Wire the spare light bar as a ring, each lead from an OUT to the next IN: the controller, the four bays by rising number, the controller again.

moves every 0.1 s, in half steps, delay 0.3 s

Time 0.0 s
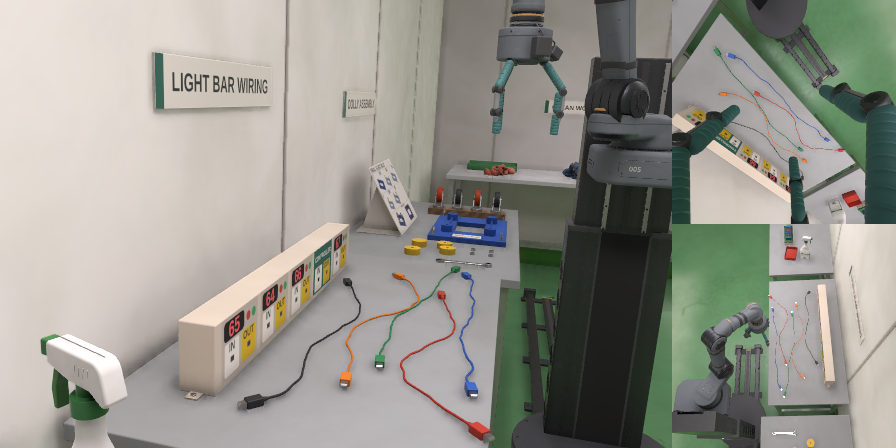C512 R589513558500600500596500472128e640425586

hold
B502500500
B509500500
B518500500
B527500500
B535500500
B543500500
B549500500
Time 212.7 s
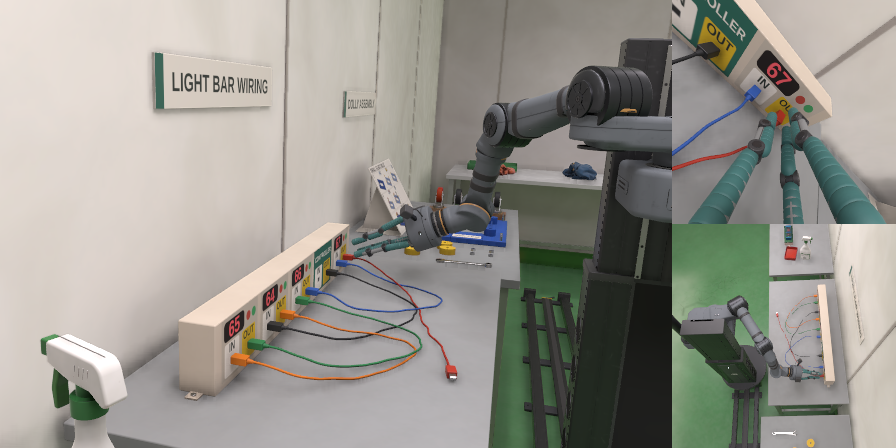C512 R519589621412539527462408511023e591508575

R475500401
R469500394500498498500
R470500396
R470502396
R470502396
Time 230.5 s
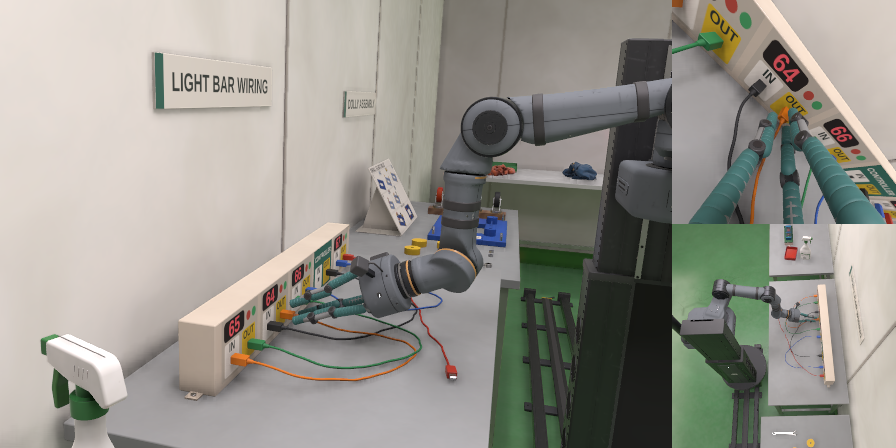C512 R488595517412540525461409511019e562507495

hold
hold
hold
hold
hold
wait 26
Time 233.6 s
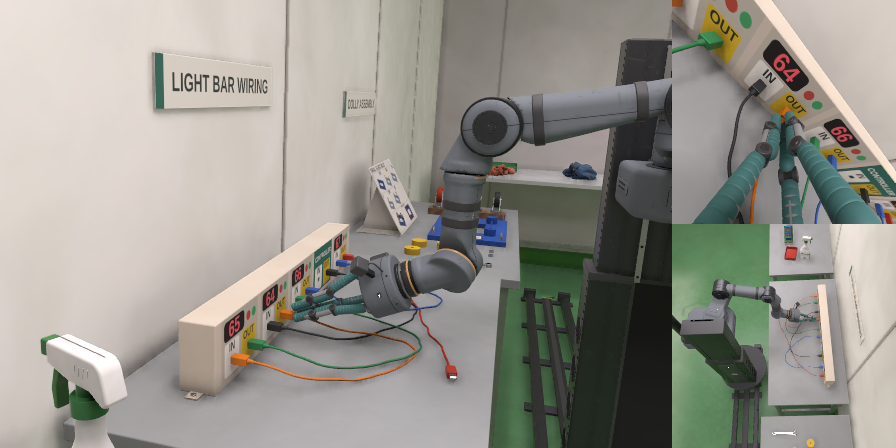C512 R488595517412540525461409511008e562507495

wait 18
R494498503
R487498504
R479498508
R473498509e483500507
R470498511500500502500e487500506
R466496512e489504506
R468494512e496508503
R471494511e494508503
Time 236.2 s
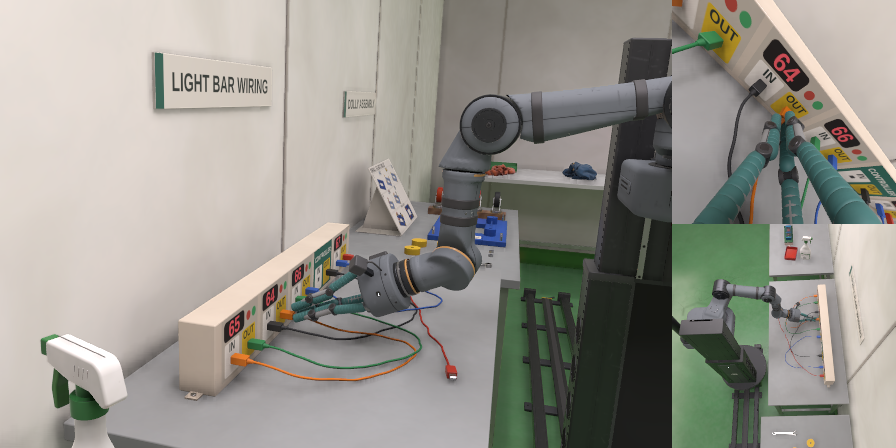C512 R487595517413542525459409511009e561506495

R487494506e502502500
R502496502e504504499
R512498498
R518500497
R517500495
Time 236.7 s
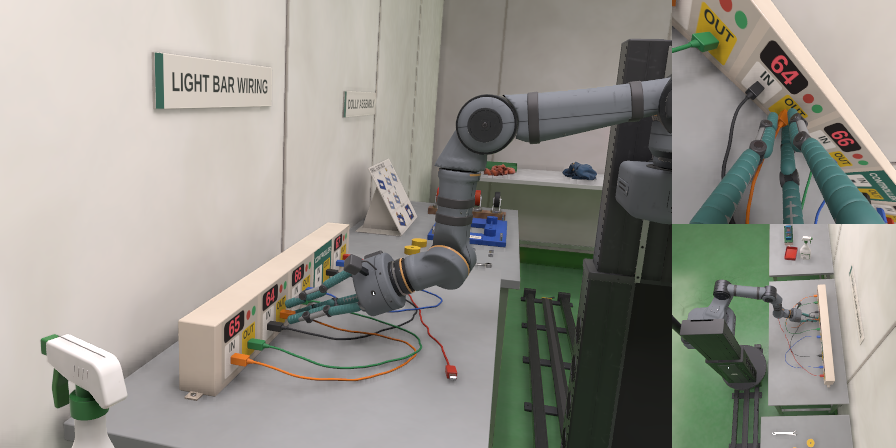C512 R485595518413542525460409511019e560506495

hold
hold
hold
hold
R515502495
hold
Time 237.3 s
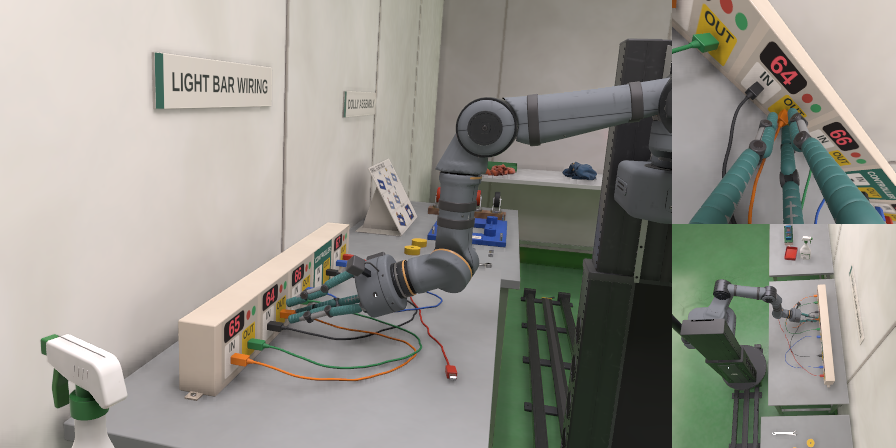C512 R486595517412540525462408510020e561507495

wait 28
R506500499500500498500
R498500500500500500510
R496500501500500500509
hold
hold
R500498500
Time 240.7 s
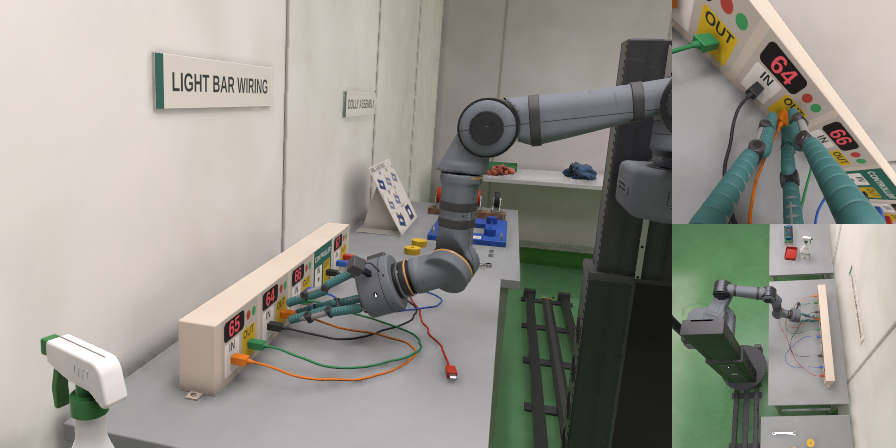C512 R486595517412539525462408510024e561507495

R506486497
R511474492
R510472476
R503478457500500500493
R492490441
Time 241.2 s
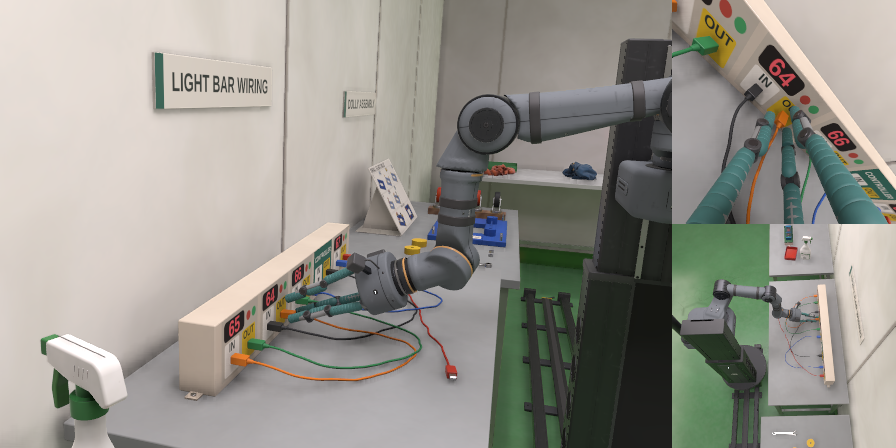C512 R486593517412540525462408511029e561506495

R485500438500500498500
R485512452
R489522471
R494526489
R495524497
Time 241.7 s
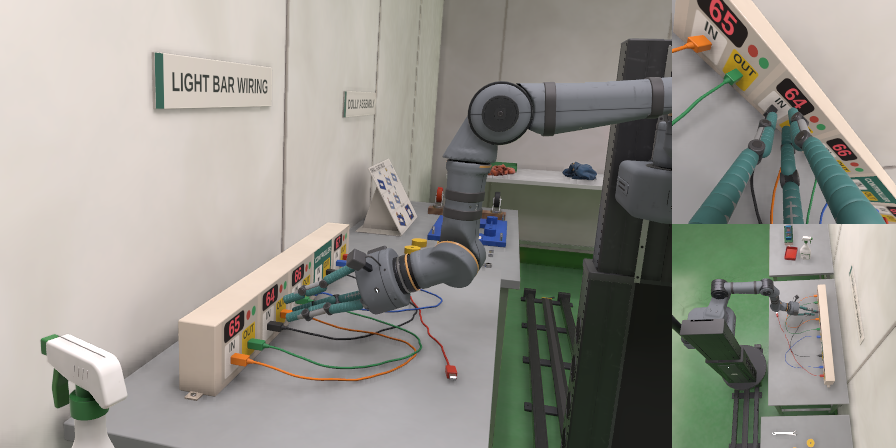C512 R485589504412541525461409511022e561501485

R498516502
R498508500
hold
hold
R500500502500502500478
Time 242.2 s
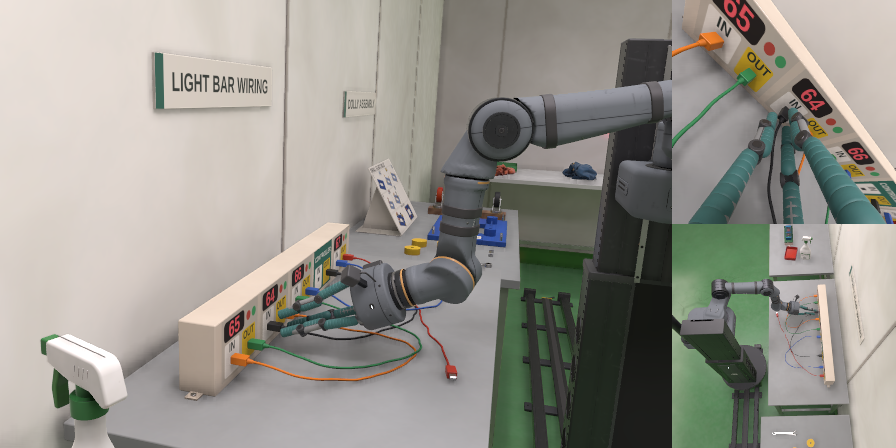C512 R484595502412541525461409511022e561507481

hold
R500500498500500500500
hold
hold
hold
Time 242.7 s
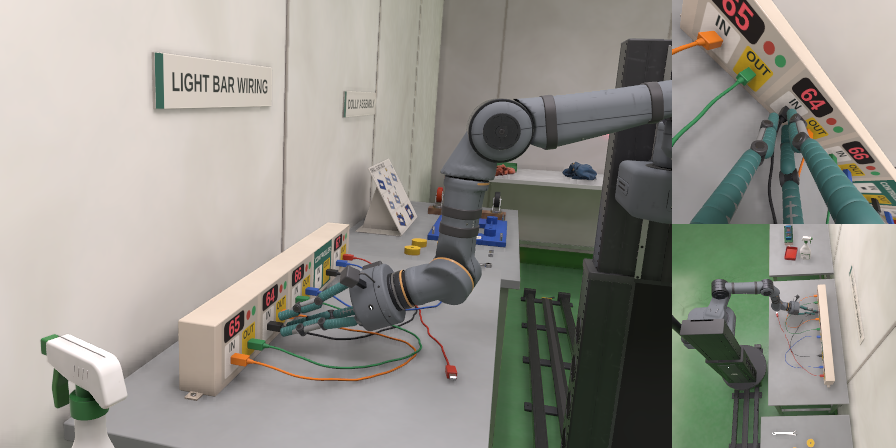C512 R483595502412541526461409511014e561508481

hold
hold
hold
hold
hold
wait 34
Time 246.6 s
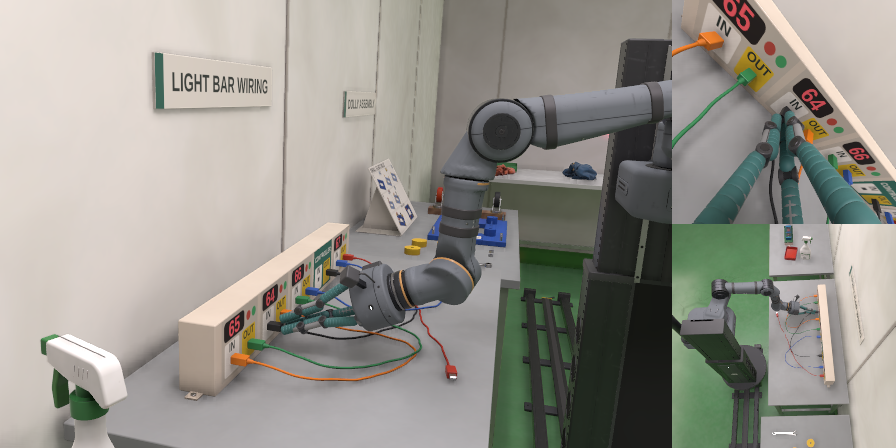C512 R483595502412541525461409511008e561508481

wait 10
R494500503
R487498506
R479498508
R473498509
R471496511
R470496511
hold
hold
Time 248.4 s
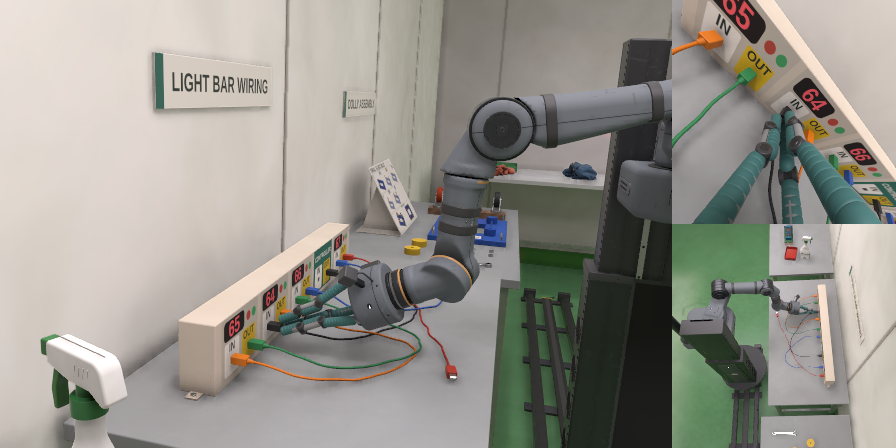C512 R483595502413542525459409511009e560507481

R481496507
R489496504
R492496503
R496496503
hold
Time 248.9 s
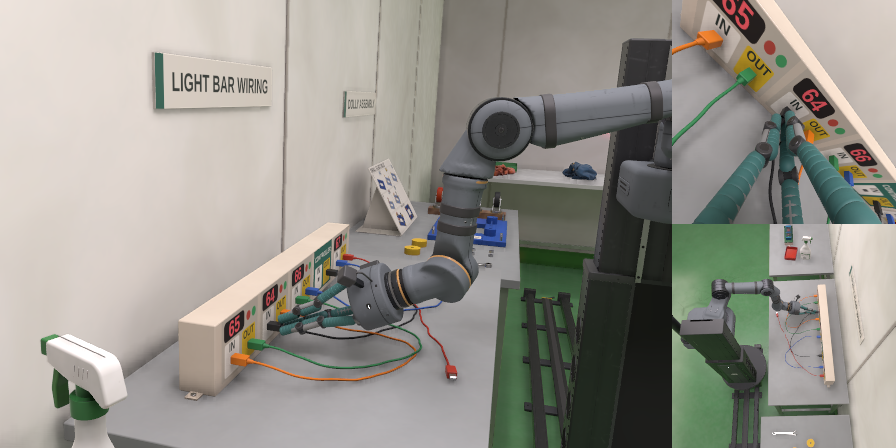C512 R483596502413542525460409511009e560507481

R496496503
hold
hold
R498498500
R500498500
R502500500
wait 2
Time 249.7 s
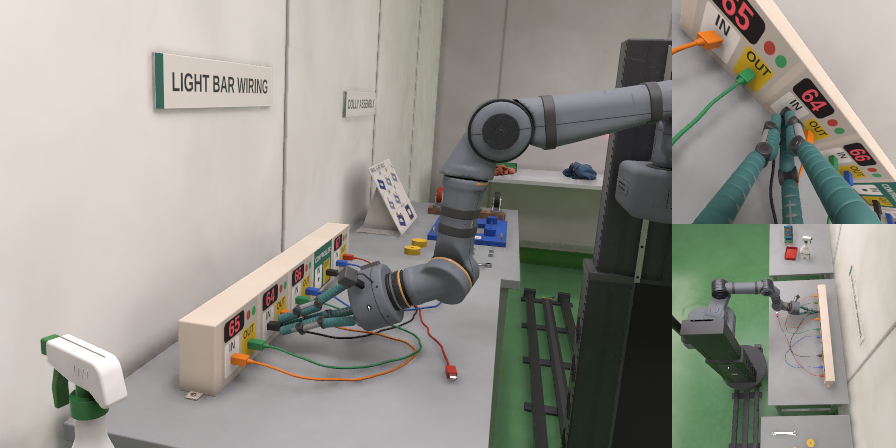C512 R483595502412541525461409511009e561508481

R500500500500500500513
R498498500
R500486500
R503476495
R503472481
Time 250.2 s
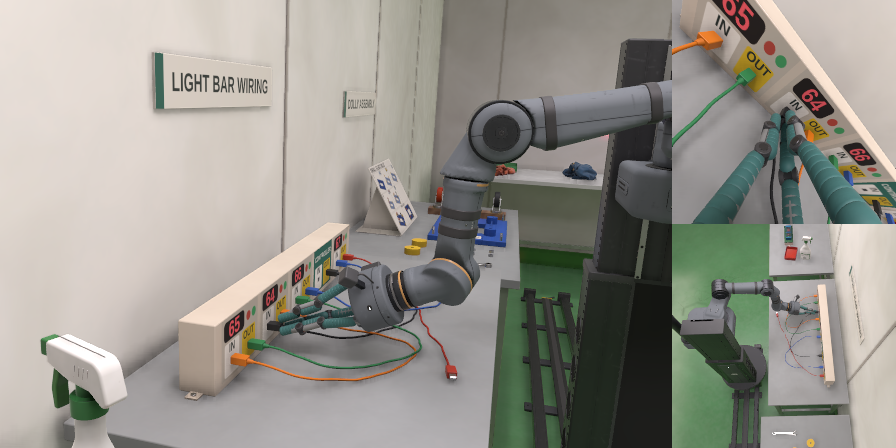C512 R483595502412540525461409511013e561508481

R498474466
R491484447
R484494432
R484500430
R485508440
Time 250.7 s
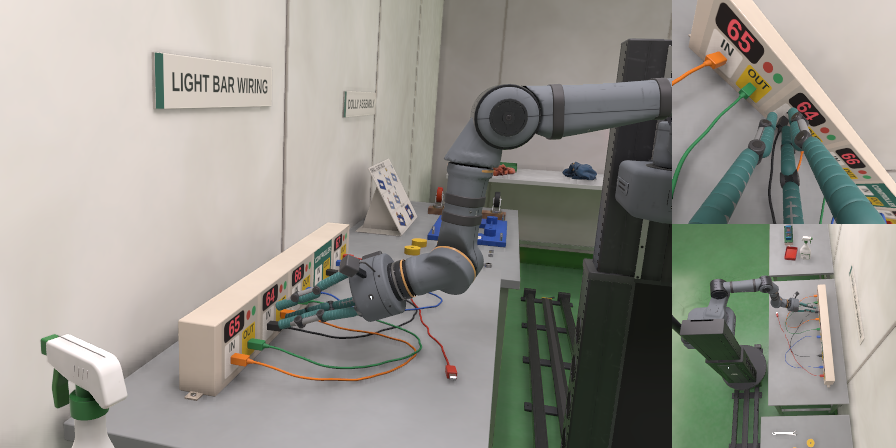C512 R483589497412541525461409511022e562503478

R489516459
R490520477
R493522493
R496520499
R498514500
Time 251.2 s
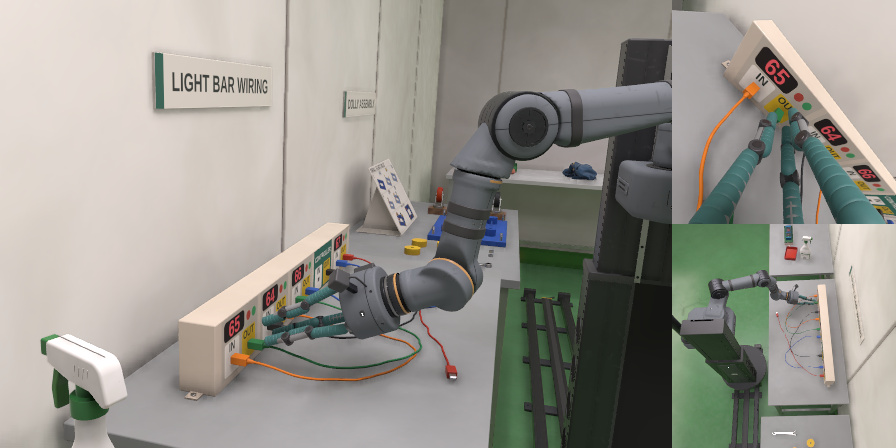C512 R479591483412540526461409511022e563505464

R498506500
hold
hold
R500500502500500500478
hold
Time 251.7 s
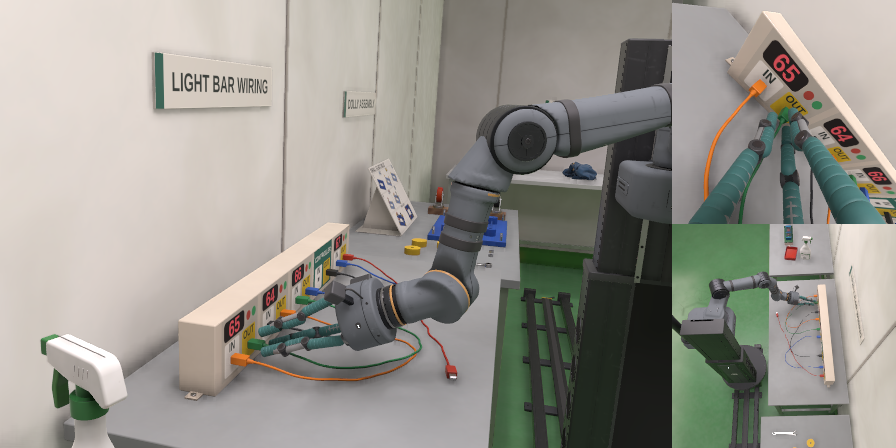C512 R478595482412540526461409511022e562510464

hold
hold
hold
hold
hold
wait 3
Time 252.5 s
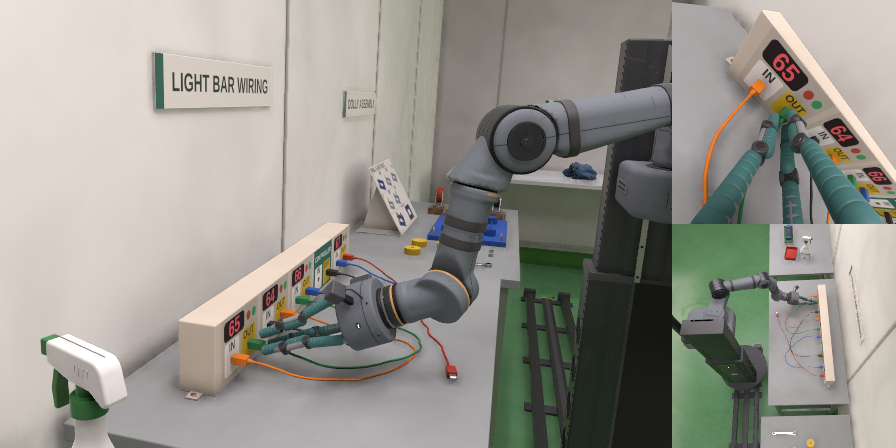C512 R478595482412540525461409511012e562510464

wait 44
R500500500
R494500501
R487500504
R479500508
R475498510
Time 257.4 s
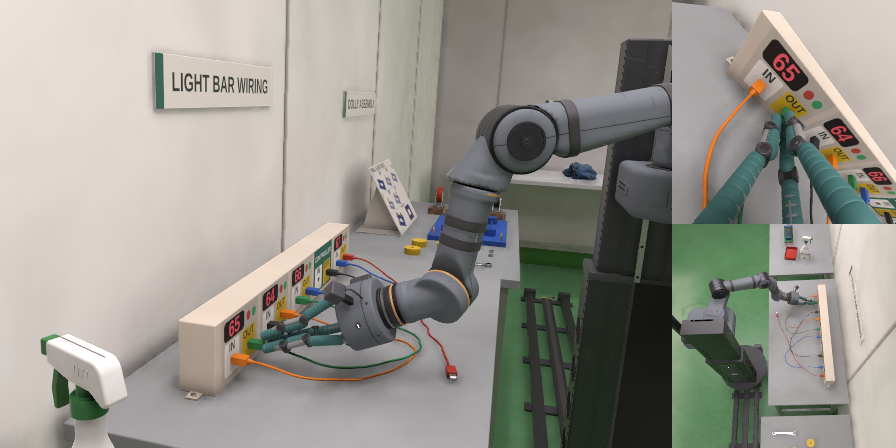C512 R478595482412540525461409511008e562510464

R471498511
R470498511
R470496511
R471496511
R481496507
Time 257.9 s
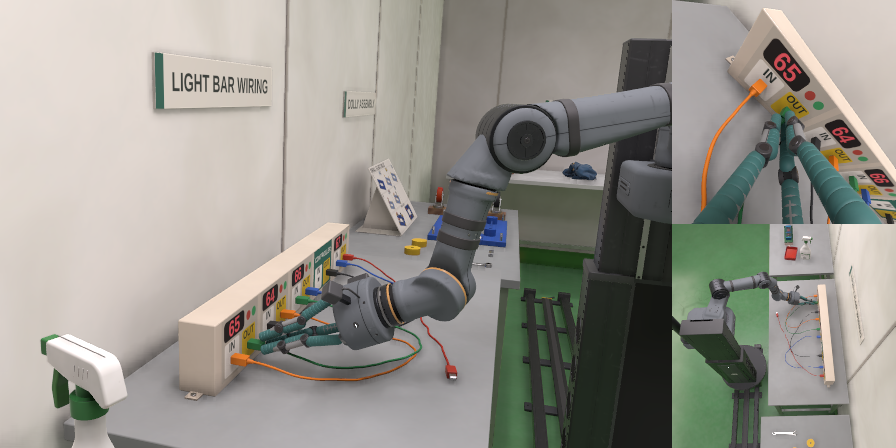C512 R477596482413542525459409511009e562510464

R490496504
R496496503
R498496502500500502500e492500501
R500496502
hold
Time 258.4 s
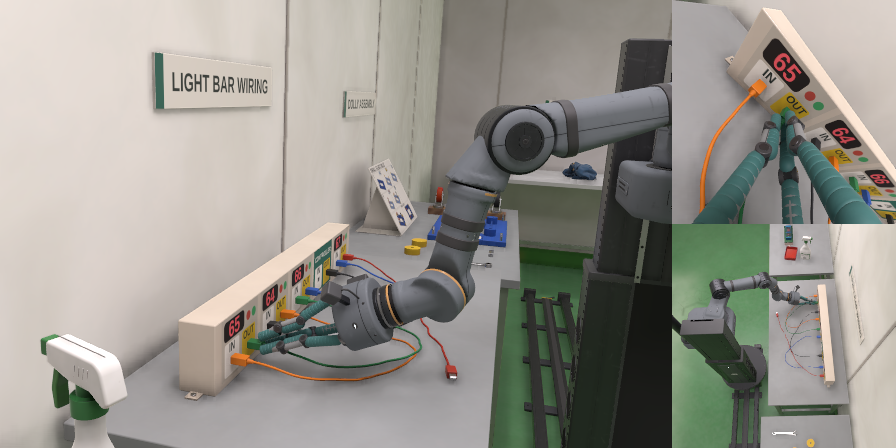C512 R477596482413541525460409511009e562510464

hold
hold
R502500500
hold
hold
hold
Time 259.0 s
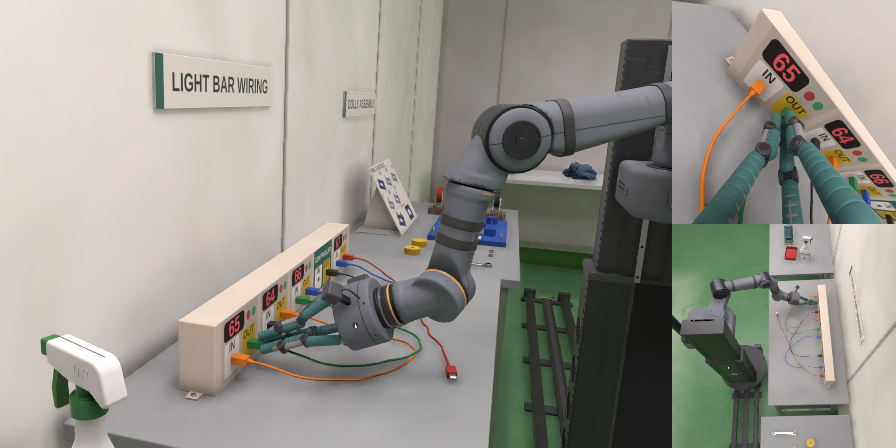C512 R477595482412541525460409511009e561509464

R500500500500500500513
R498496500
R500486498
R503474493
R502472477
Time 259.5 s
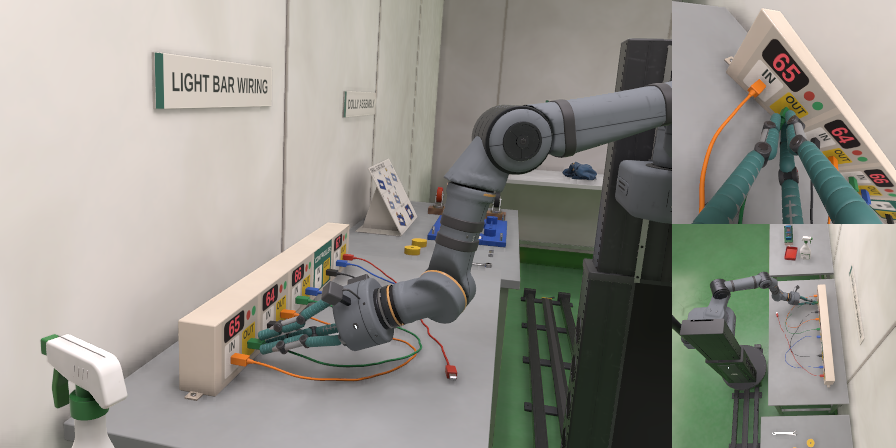C512 R477595482412541525461409511013e561510464

R499476460
R492486441
R489498437
R489512451
R491522471
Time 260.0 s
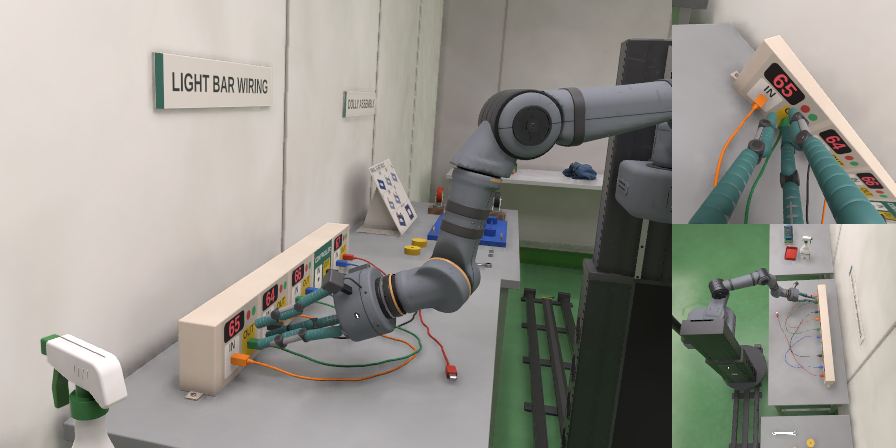C512 R477589476412541525461409511022e562504461

R492524489
R494522499
R496514501
R498508500
hold
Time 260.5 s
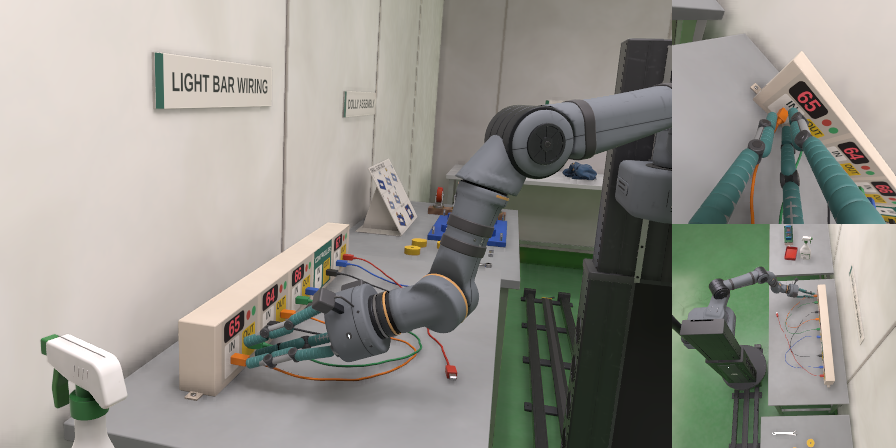C512 R474593467412541526461409511022e563509453

hold
R500500500500500500478
hold
hold
hold
